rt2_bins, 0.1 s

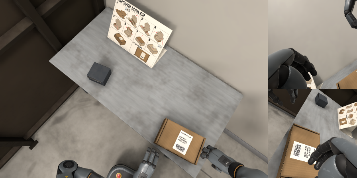R 539 -228 1010, -7 -13 -99, 43 89 -15, 37, tips 16 20 124, 26 73 124, 6 73 125, -15 73 121. L 442 19 981, 73 -1 -68, -68 2 -73, 37, tips 17 -20 123, 26 -73 124, 6 -73 124, -15 -73 121. Base. Camera 461 142 1827, 29 12 -95, 43 -90 1

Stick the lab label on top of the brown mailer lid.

1 128 128 128 128 128 128 156 128 128 128 128 128 128 128 128 128 128 128 128 128 128 128 128 128 128 157 128 128 128 128 128 128 128 128 128 128 128 128 128 128 128
